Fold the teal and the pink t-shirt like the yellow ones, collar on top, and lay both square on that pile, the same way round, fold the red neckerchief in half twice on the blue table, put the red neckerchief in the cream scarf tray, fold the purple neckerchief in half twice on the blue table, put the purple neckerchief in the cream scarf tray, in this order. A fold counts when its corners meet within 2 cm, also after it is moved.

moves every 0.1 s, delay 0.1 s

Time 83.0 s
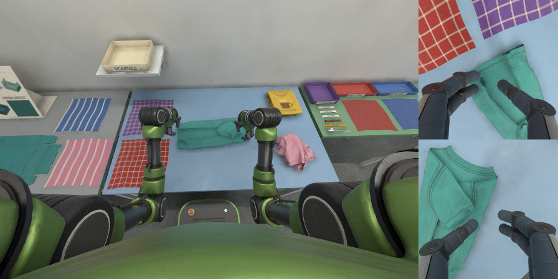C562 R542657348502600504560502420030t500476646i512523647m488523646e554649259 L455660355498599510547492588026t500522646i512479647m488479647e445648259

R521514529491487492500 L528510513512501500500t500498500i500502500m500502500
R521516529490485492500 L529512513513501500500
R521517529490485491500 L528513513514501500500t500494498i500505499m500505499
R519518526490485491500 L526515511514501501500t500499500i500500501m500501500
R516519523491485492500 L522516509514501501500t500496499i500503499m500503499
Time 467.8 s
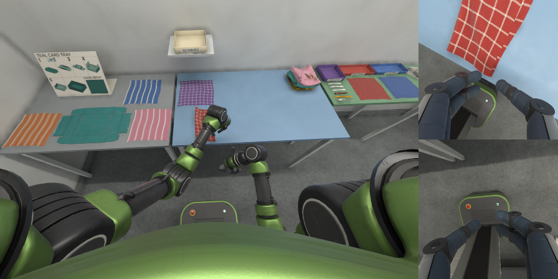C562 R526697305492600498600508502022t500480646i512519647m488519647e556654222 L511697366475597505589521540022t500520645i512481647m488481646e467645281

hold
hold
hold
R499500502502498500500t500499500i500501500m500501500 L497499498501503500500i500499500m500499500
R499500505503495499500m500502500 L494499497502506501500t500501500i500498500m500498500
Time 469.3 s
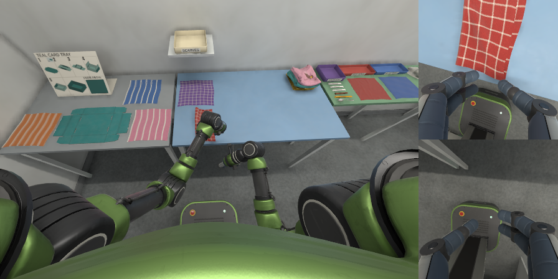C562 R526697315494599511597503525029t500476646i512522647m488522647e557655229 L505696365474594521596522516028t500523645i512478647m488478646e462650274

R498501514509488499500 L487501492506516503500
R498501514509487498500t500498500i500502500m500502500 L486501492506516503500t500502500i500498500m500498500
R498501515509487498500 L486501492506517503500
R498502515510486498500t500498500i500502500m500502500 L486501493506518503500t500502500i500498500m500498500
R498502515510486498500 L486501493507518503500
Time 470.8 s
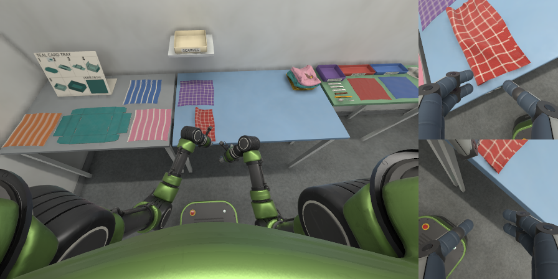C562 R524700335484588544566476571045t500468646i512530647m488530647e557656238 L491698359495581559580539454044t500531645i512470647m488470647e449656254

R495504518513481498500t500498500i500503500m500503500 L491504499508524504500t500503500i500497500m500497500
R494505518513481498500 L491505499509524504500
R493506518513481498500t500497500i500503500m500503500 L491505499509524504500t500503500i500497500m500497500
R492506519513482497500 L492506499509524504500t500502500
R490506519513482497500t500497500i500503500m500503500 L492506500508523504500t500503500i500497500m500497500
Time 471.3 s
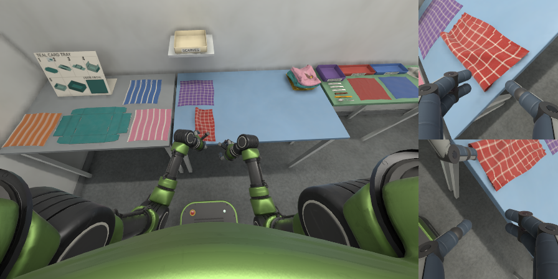C562 R522701343474580554546461580051t500466646i512533647m488533647e556656241 L488700359511574567560549436051t500535645i512467647m488467647e447656250

R490507518512482497500 L493508500508523504500t500502500
R489507518512482498500t500497500i500503500m500502500 L493508500508522504500t500503500i500497500m500497500
R489507517512483498500 L494509500508521504500t500502500m500498500
R489508516511484498500t500497500i500502500m500503500 L494509501507520504500t500502500i500497500m500497500
R489508515510486498500 L495509501507519504500m500498500
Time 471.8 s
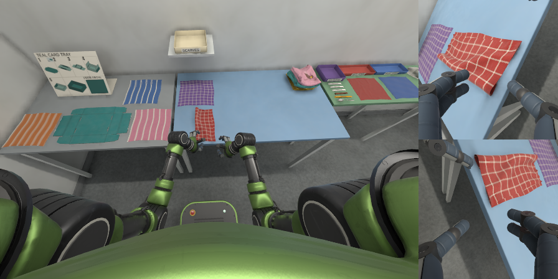C562 R518704350463572559524447581057t500462646i512537647m488536647e555657246 L485703360528567569536559428057t500538645i512464647m488463647e446656249

R490509515510487498500t500498500i500503500m500503500 L495509501506517503500t500502500i500497500m500497500
R490509513509488499500 L496510501506516503500t500502500m500498500
R490509511508489499500 L497510501505514503500t500502500
R491509510507490499500t500499500 L498510501505512503500
R491510508506491499500 L500511501504511502500
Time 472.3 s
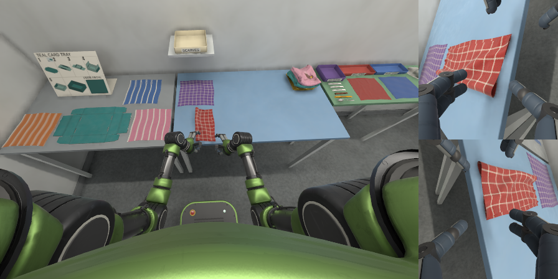C562 R513708356453565560509436576063t500460646i512540647m488539647e555656251 L484707360541563566516566427062t500540645i512461647m488461647e446656251

R491511508505493499500 L502512501503509501500
R491513507504494499500 L504514501502507501500
R491514507503496499500 L505515501502506501500
R492515506503497499500 L506516501502505501500
R493514505502497500500 L506515501
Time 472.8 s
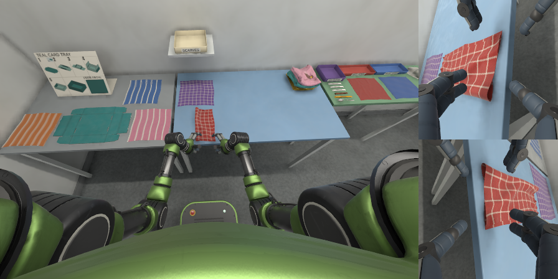C562 R510712360448562559501431572063t500459646i512540647m488539647e554656255 L485712361548561563506570428063t500541645i512460647m488461647e446656253

R494513504 L505514501501503501500
R496512502501498500500 L504512500
R497510501 L503510500
R498509500 L502509500
R499507500 L501507499
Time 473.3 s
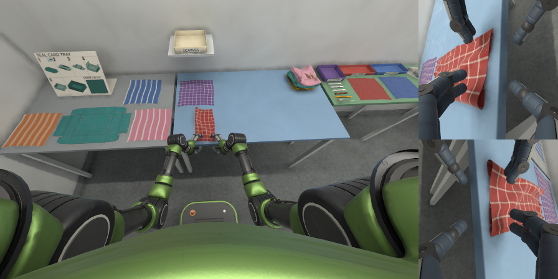C562 R508718361447561559498429571063t500459646i512540647m488539647e553656257 L487718362550561562502571429063t500541645i512460647m488461647e447656255

R500506499 L500507499
R500505500 L500505499
R500505499 L500505499
R500504499 L500504499
R500503499 L500504499
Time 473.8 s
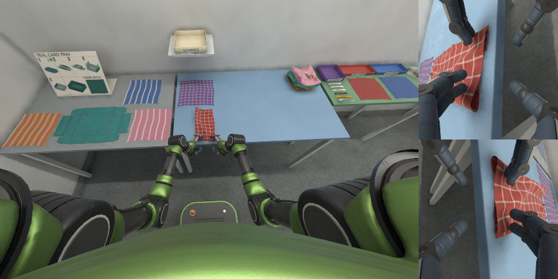C562 R507720362447561559498429571063t500459646i512540647m488539647e553656258 L487720362550561562502571429063t500541645i512460647m488461647e447656256

R500502499
R500502500 L500502499
R500502499
L500501500
hold
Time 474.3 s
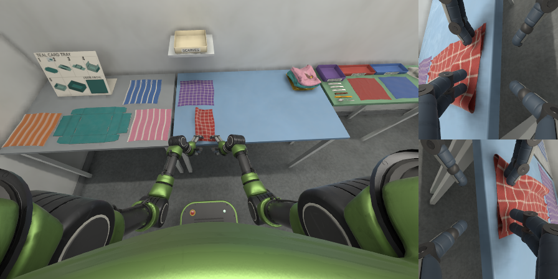C562 R507722361447561559498429571063t500459646i512540647m488539647e553656258 L487722362550561562502571429063t500541645i512460647m488461647e447656256

R500500499
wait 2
R500499498 L500499497
R500499496 L500499495
R500499493 L500500492
R500500492m500501499 L500500490
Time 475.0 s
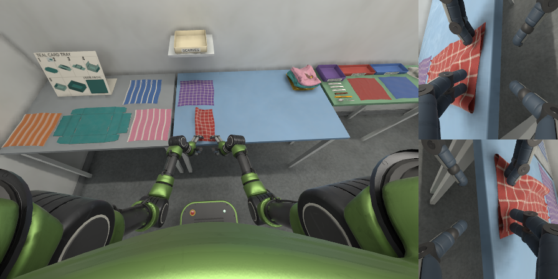C562 R507722361447561559498429571064t500459646i512540647m488540647e553656258 L487722361550561562502571429063t500541645i512460647m488460647e447656256

R500500490 L500499489
R501500489 L500499488
R501499488 L501499488
R501499488m500500501 L501500487
R500499489 L501499487
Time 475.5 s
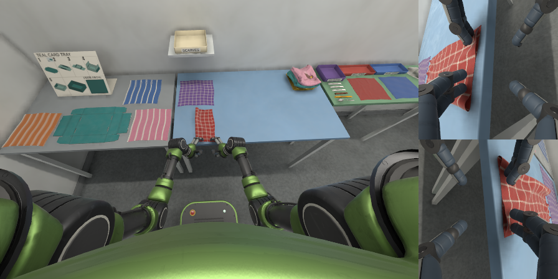C562 R507722358447561559498429571064t500459646i512540647m488541646e554656255 L487722358550561562502571429063t500541645i512460647m488460647e446656252

R500500489 L500499487
R500500489m500499500 L500499488
R500499490 L500500488
R500499491 L500500490
R500499492 L500499492
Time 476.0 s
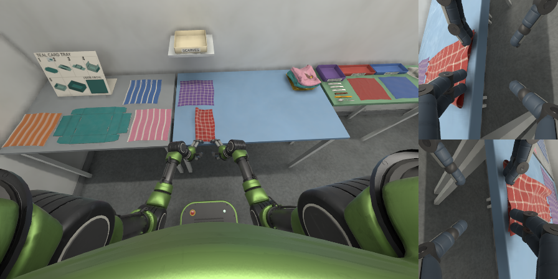C562 R507722354447561559498429571064t500459646i512540647m488540647e555657251 L487722353549561562502571429063t500541645i512460647m488460647e446656248

L500499494
hold
hold
hold
hold
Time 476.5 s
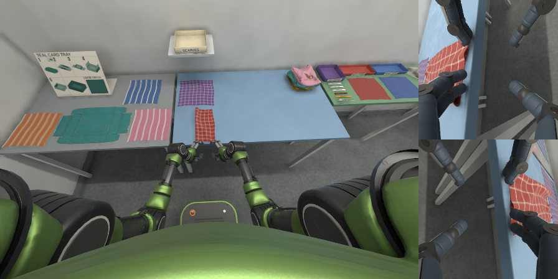C562 R507722352447561559498429571064t500459646i512540647m488540647e555657249 L487722351550561562502571429063t500541645i512460647m488460647e445657246

R500498500 L500498501
R500496501 L500496502
R500494502 L500494503
R500493504 L500493504
R500493505 L500493505
R500494506 L500494507
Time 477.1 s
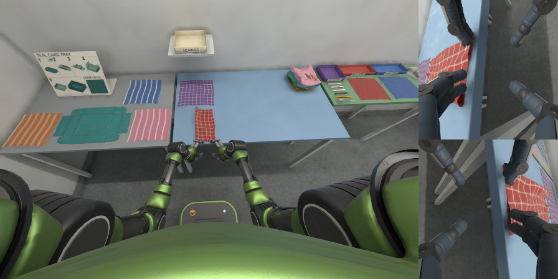C562 R507720353447561559498429571064t500459646i512540647m488540647e555657250 L487720352550561562502571429063t500541645i512460647m488460647e445657246

R500496508 L500496510
R500498510 L499497512
R500499513 L499499515
R500499515 L499499517
R500499515 L500500516
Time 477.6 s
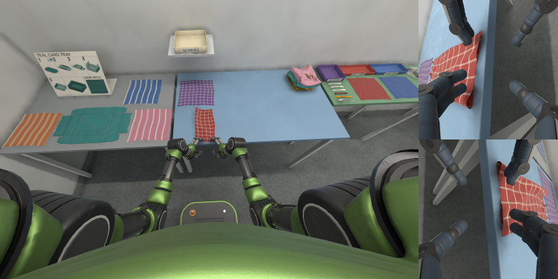C562 R507719357447561559498429571064t500459646i512540647m488540647e554656253 L487719357550561562502571429063t500541645i512460647m488460647e446656250

R500501512 L500500513
R499502508 L500502509
R499503505 L500503505
R500505502 L500505503
R500506501 L500506502
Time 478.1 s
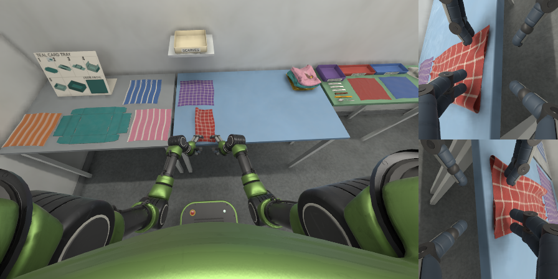C562 R507720361447561559498429571064t500459646i512540647m488540647e553656257 L487720361550561562502571429063t500541645i512460647m488460647e447656255

R500507500 L500507501
R500506500 L500506500
R500504500 L500504500
L500502499
hold
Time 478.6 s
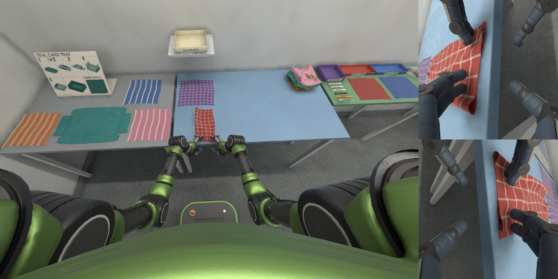C562 R507722361447560559498429571064t500459646i512540647m488541647e553656258 L487722362550561562502571429064t500541645i512460647m488460647e447656256

hold
R500500498 L500500497
R500500496m500498500 L500500495
R500500494 L500500493
R500500492m500497500 L500500491m500502500
R500500490 L500500489m500503500
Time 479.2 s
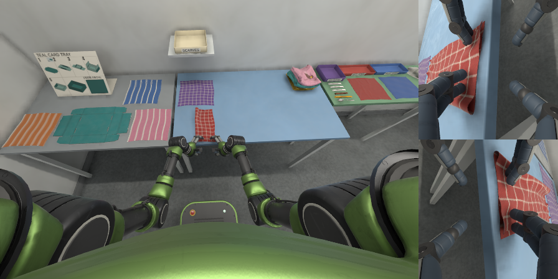C562 R507723361447561559498429571065t500459646i512540647m488542647e553656258 L487723361550561562502571429064t500541645i512460647m488458647e447656255

R500500489m500496500 L500499488
R500500488 L501499487m500504500
R500500488m500495500 L501500487
R501500488 L501500487m500504500
R501500488 L500500488
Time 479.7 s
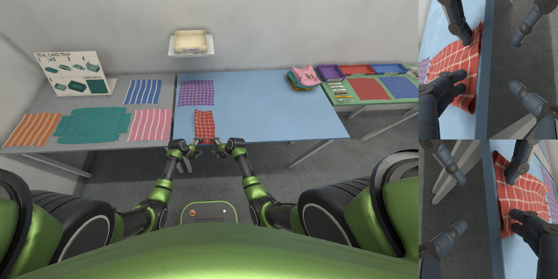C562 R507723357447561559498429571065t500459646i512540647m488542647e554656254 L487722357550561562502571429064t500541645i512460647m488459647e446656251

R501500489m500494500 L500500488
R500500490 L500500488
R500500491 L500500490m500505500
R500500492m500494499 L500500492
Rm500494499 L500500494
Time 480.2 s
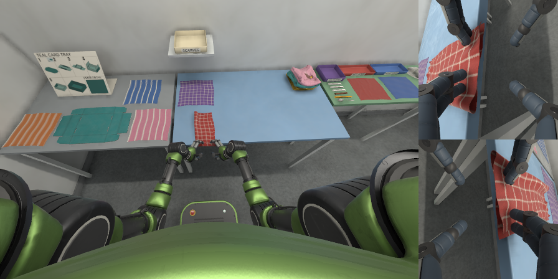C562 R507722353447560559498429571064t500459646i512540647m488541647e555657251 L487722352549561562502571429064t500541645i512460647m488459647e446656247

hold
hold
Rm500494500 Lm500506499
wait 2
R500499500502500500500t500503499i500498499m500496500 L500499500502500500500t500497500i500502500m500503500
R500498501503500500500t500508499i500494499m500493500 L500498502503500500500t500492499i500506499m500506500
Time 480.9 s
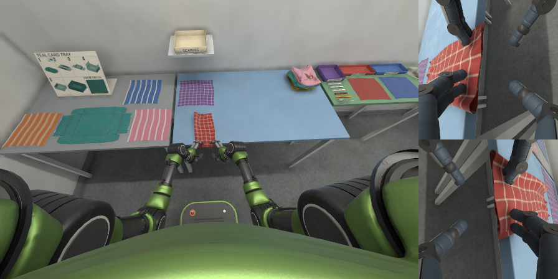C562 R508722352447560559498429570064t500459646i512540647m488540646e555657249 L487722351550561562502571429063t500541645i512460647m488460646e445657246

R500497502505500500500t500502500i500498500m500498500 L500497503505500500500t500498500i500502500m500502500
R500496503505500500500t500507499i500494499m500493499 L500496504505500500500t500493499i500506499m500507499
R500496504506500500500t500501500i500498500m500497500 L500495503506500500500t500499500i500502500m500503500
R499495504506500500500t500504500i500497500 L500495503506500500500t500496500i500503500
R499496503506500500500t500509499i500493500m500493500 L500495503506500500500t500491499i500507500m500507500
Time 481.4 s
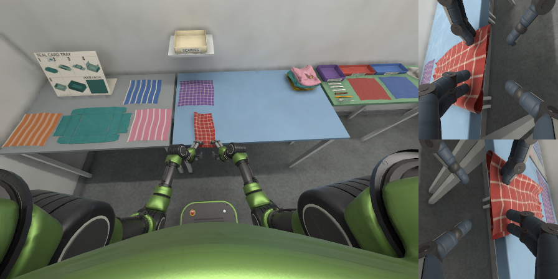C562 R508721353447557563498425566051t500466645i512534646m488535646e555657248 L487721352550557566502575434051t500534645i512466646m488465646e445657245

R499496503506500500500t500503500i500496500m500495500 L500496503506500500500t500497501i500504501m500504501
R500496503506500500500i500496500m500495500 L500496503506500500500i500503500m500505500
R500496503506500500500t500503500i500497500m500497500 L500496503506500500500t500497500i500503500m500503500
R500496503506500501500t500510498i500493499m500493499 L500496503506500500500t500489497i500508498m500508498
R500496503506500501500t500504500i500496500m500496500 L500496503506500500500t500496500i500505500m500505500
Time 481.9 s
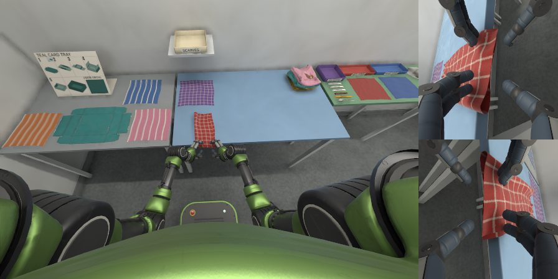C562 R507720355447552567498420560040t500472645i512529646m488529646e556657246 L487720354550551570502580440041t500529645i512471646m488470646e445657243

R500497503507500501500 L500497503507500500500t500499500i500501500m500501500
R500497503507500500500t500505499i500495499m500494499 L500497503507500500500t500496500i500504500m500504500
R500497503507500500500t500499501i500501501m500500501 L500497503507500501500t500501500i500500501m500500501
R500497503506500500500t500505499i500496499m500496499 L500497503506500501500t500495499i500504499m500504499
R500497503506500500500t500500502i500499501m500499501 L500497503506500500500t500500501i500502500m500502500
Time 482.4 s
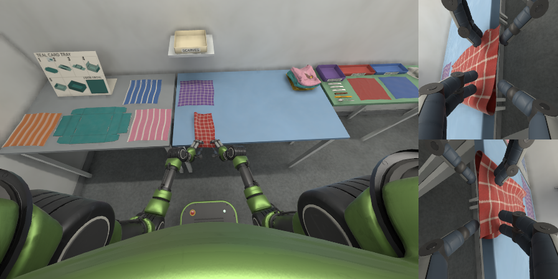C562 R507719357446545571499415553029t500478644i512524646m488524646e556657245 L487719356549545574501585447030t500523644i512476646m488475646e445657241

R500498503505500500500t500501500i500498500m500498500 L500497503505500500500i500502500m500502500
R500498502504500500500t500507498i500494499m500494499 L500498501505500500500t500494499i500506499m500505499
R500497501504500500500t500504500i500496500m500496500 L500497501t500496501i500504501m500503501
Rm500496501 L500498500503500500500m500503501
R500497499t500501502i500497501m500497501 L500497500t500498501i500503501m500503501
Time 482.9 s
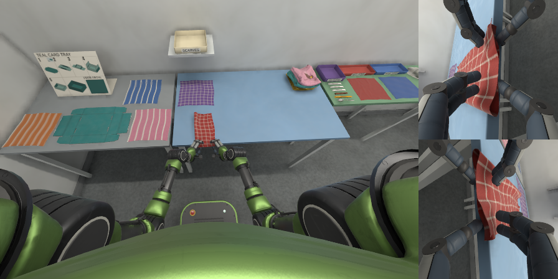C562 R507718358446541574498412547019t500483644i512519646m488519646e556656244 L487718357549541577501588453020t500518645i512481646m488480646e444657240

R500497499i500497501m500496501 L500497499t500498500i500504500m500505500
Rt500504501i500496501m500495500 Lt500497499i500502499m500502499
R500498499t500501500i500498500m500498500 Lt500491497i500506498m500506498
R500498498t500507497i500495498m500494498 L500498499t500496500i500505500m500505500
Rt500514494i500489496m500489496 L500498498i500503501m500503501
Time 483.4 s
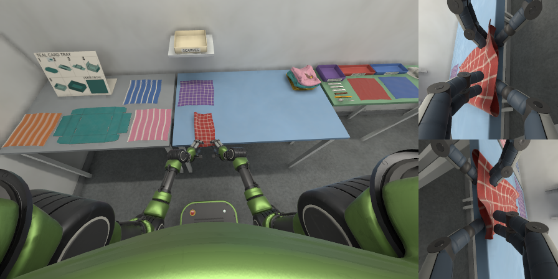C562 R507717358446540574498411546013t500485646i512515647m488514647e556656243 L487717357549540577501589454010t500512644i512486646m488485646e444657240

R500498498t500519491i500485494m500485494 L500498498499500500500i500502501m500502501
Lt500497499i500502499m500502499
Rm500490496 Lt500491496i500507497m500506497
Rt500511495 Lt500500501i500501500m500501500
Lt500501501i500500501m500502501
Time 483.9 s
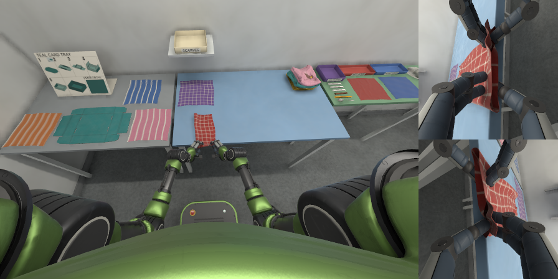C562 R507717357446540574498411546000t500494642i512509644m488509645e556656243 L487717356549540577501588453000t500508643i512491645m488490645e444656240

Rt500511495 Lt500499500i500501500m500501500
Ri500490496m500489496 Lt500489495i500509497m500508497
L500499498t500485493i500512495m500511495
R500499498
Rm500489495 Lt500486493i500511495m500511495
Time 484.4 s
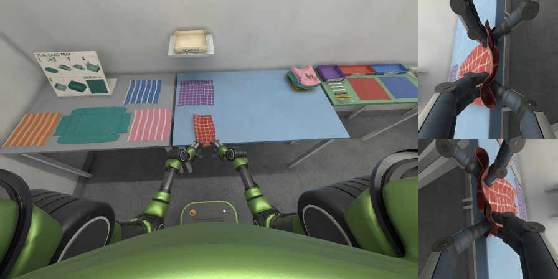C562 R507717357446540574498411546000t500494642i512509645m488508645e556656243 L487717356549540577501588453000t500506643i512493645m488492645e444656240

Lm500512495
R500500498
hold
hold
Rt500512494
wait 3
R500500499499500500500t500510496i500491497m500491496
R500500498t500502499i500497499m500497498
R500501497t500492502i500504501m500505501
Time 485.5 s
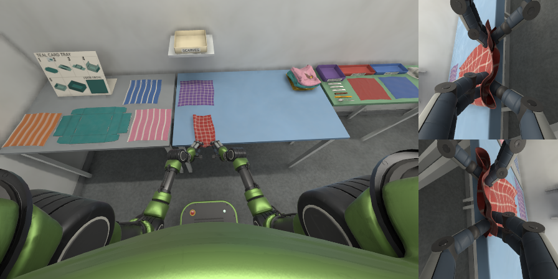C562 R507717357446540574498412547000t500494642i512509645m488508645e557656243 L487717356549540577501588453000t500506643i512493645m488492645e444656239

R501501497499500500500t500489503i500507501m500507501
R500501497499500500500t500486503i500510502m500511502
R500501497498500500500t500492502i500507501m500507501
R500501497t500494501i500506501m500506501
R500501497498500500500t500496500i500504500m500504500
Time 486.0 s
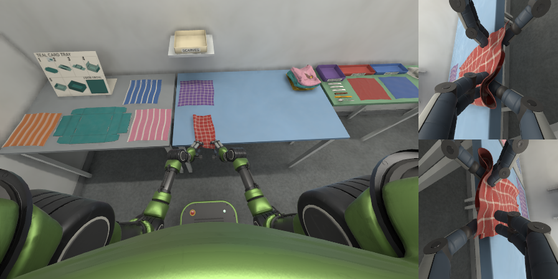C562 R507717356446542573498413548020t500481645i512518647m488518647e557656242 L487717356549540577501588453000t500506643i512493645m488492645e444656239

R500501496t500496500i500504500m500504500
R500501496t500497500i500503500m500504500
R500501496499500500500t500496500i500504500m500504500
R500501497499500500500t500496500i500504500m500504500
R500501497498500500500t500496500i500505500m500504500
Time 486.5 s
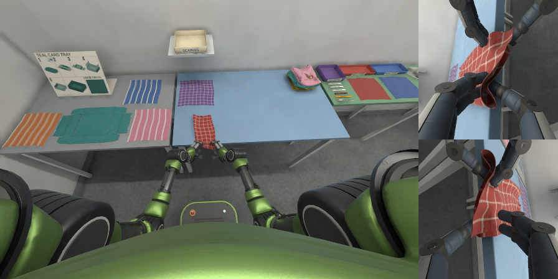C562 R507718355446543573498413550031t500476646i512523647m488523647e557656242 L487717356549540577501588453000t500506643i512493645m488492645e444656239

R500501497t500497500
R500501497498500500500t500496500i500504500m500504500
R501501497i500503500m500504500
R501501496t500496500i500504500m500504500
R500501497499500500500m500503500
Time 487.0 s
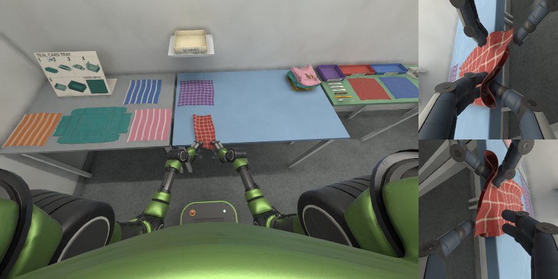C562 R507719354446545572499415552041t500470646i512529647m488529647e557656242 L487717356549540577501588453000t500506643i512493645m488492645e444656239

R500501497
hold
R500500499
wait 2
R500499499497500500500t500498500i500502500m500502500
R500499498494500500500t500496500i500504500m500504500
R499499498491500500500t500496500m500504500
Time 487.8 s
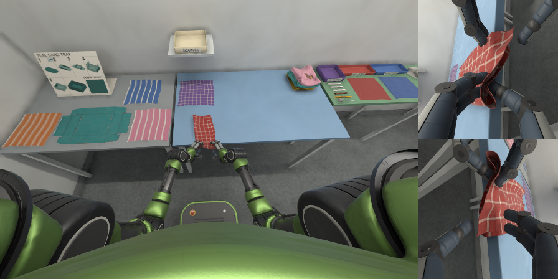C562 R507719353446546571498415553046t500468646i512531647m488531647e557656242 L487717356549540577501588453000t500506643i512493645m488492645e444656239

R499500498488500499500t500497500i500503500
R499501498487500499500t500496500i500504500m500505500
R499502498487500499500i500504500m500504500
R500502498489500500500t500495500i500505500m500505500
R500503499491500500500
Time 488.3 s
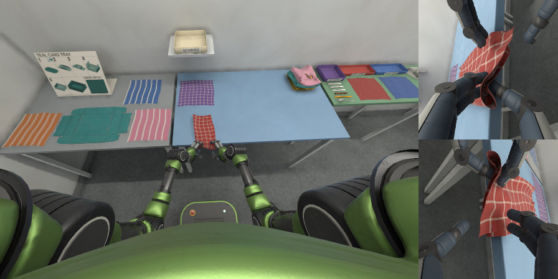C562 R507720353447556564498424565057t500462646i512536647m488537647e556657246 L487717356549540577501588453000t500506643i512493645m488492645e444656239

R500503499
R500504499
R500505499
R500505500
R500503501 L500498499
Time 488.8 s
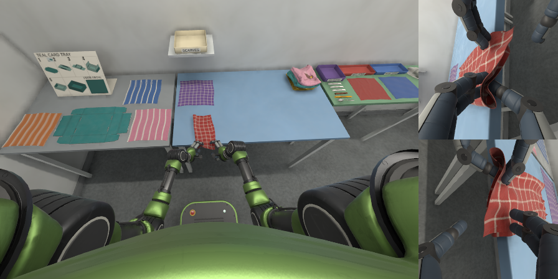C562 R507722352447561559498429571063t500459646i512540647m488539647e555657249 L487717356549540577501588453000t500506643i512493645m488492645e444656239

R500502502 L500497500
R500501504 L500496501
R500500505 L500496502
R499500506 L500496503
R499500506 L500496503i500512495
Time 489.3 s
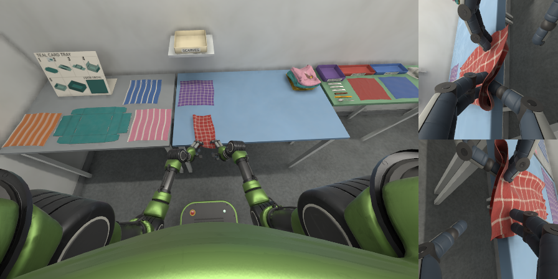C562 R507723351447560559498429571064t500459646i512540647m488541647e554657248 L486716354550540577501588453000t500506643i512493645m488492645e443657237

R499500507m500498500 L500496504
R500500507 L499496505
R500500507 L499497506
R500500507m500497500 L500498506
R500500506 L500499506
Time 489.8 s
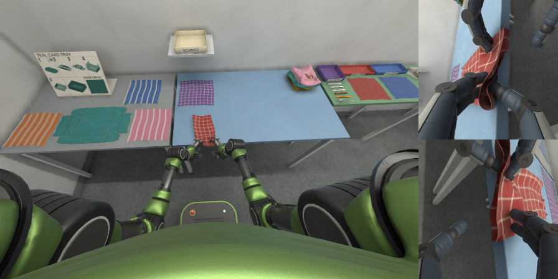C562 R507722356447560559498429570064t500459646i512540647m488541647e554656253 L487715358549540577501588453000t500506643i512494645m488492645e445657241

R500500505 L500499505
hold
Rm500497500 L500499502
hold
hold
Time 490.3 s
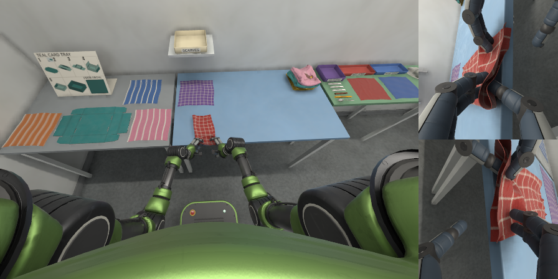C562 R507722358447560559498429570064t500459646i512540647m488541647e554656255 L487714360549540577501588453000t500506643i512494645m488492645e445657243

Rm500496500
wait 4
L501499499
Rm500496500
hold
hold
R500500498 L500500498
R500500496 L500500497
R500500494 L500501496
R500500493 L500501495
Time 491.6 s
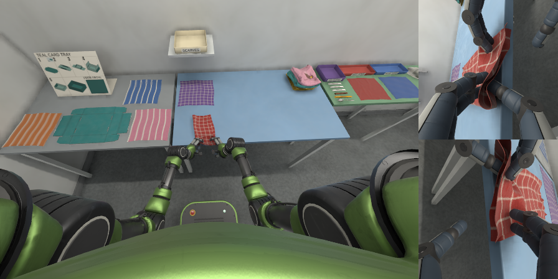C562 R507722358447560559498429570064t500459646i512540647m488541646e554656255 L487714360549540577501588453000t500506643i512494645m488492645e445657243

R500500492m500495500 L500501494
R500500491 L501501493
R500500492 L501500494
R500500493 L500500494
R500498495 L500500496
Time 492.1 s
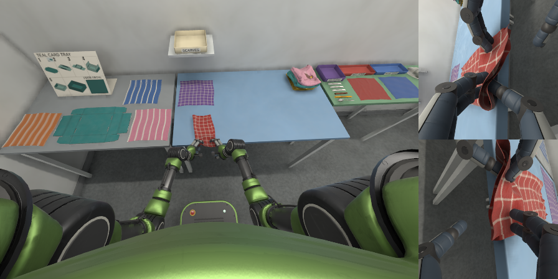C562 R507722355447561559498429571064t500459646i512540647m488540647e554656253 L487715358549540577501588453000t500506643i512494645m488492645e445657241

R500495497
R500493498
R500492499t500501500i500499500m500497500
R500493500502500500500m500501500
R501496501505500500500t500503500i500497500m500499500
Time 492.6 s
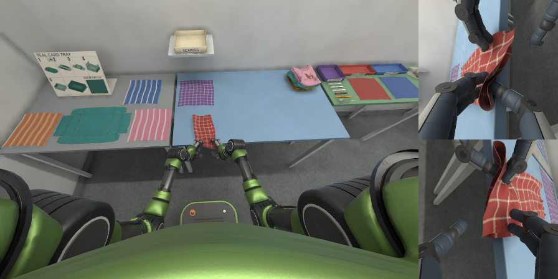C562 R507721354447561559498429571062t500459646i512539647m488536647e554656251 L487715357549540577501588453000t500506643i512494645m488492645e444657240

R501498502507500500500t500505500i500496500m500496500
R501499503508500500500t500503500i500497500m500497500
R501499503509500500500t500504500i500497500m500497500
R501500504510500500500t500510498i500492499m500493499
R500500503510500500500t500501500i500499500m500499500
